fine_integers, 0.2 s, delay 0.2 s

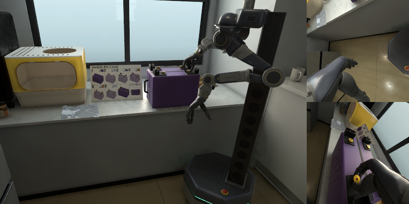R 383 -131 961, 0 0 -100, 98 18 0, 18, tips 15 31 124, 24 64 125, 6 64 124, -11 43 56, -22 42 51. L 128 305 812, -44 26 -86, -90 -4 44, 96, tips 15 12 123, 21 -106 124, 4 -106 125, -13 -107 122, -28 -104 102. Base. Camera -150 1357 1392, 44 -80 -41, -87 -50 3
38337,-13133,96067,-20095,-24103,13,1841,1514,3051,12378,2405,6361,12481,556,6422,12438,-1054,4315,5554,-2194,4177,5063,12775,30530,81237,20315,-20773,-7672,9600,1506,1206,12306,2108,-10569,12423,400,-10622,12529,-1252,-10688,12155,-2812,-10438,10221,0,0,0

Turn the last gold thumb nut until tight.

38335,-13117,96017,-23617,-20651,105,339,1814,4851,11778,2177,5270,12187,556,5518,12139,-1078,4351,5527,-2134,4129,5113,12784,30534,81228,20307,-20766,-7680,9600,1506,1206,12306,2108,-10568,12423,400,-10622,12529,-1252,-10687,12155,-2812,-10438,10221,-3,1,1
